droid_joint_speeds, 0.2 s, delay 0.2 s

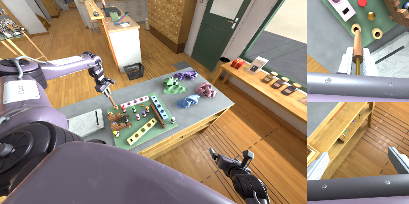R joints -46 19 7 136 -13 -49 28, 370 -259 193, 64 0 -77, 1 -100 0, 110. L joints 95 71 -116 69 -70 9 6, 454 558 211, 0 0 -100, -99 -12 0, 17. Torso joints 888. Base. Camera 122 33 791, 55 25 -79, 41 -91 0

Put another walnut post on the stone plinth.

[0.01, 0.00, 0.00, -0.01, -0.01, 0.00, 0.01, 0.00, 0.10, 0.58, 0.20, 0.54, -0.25, -0.27, 0.99, 1.00, 0.000, 0.000, 0.000, 0.00]
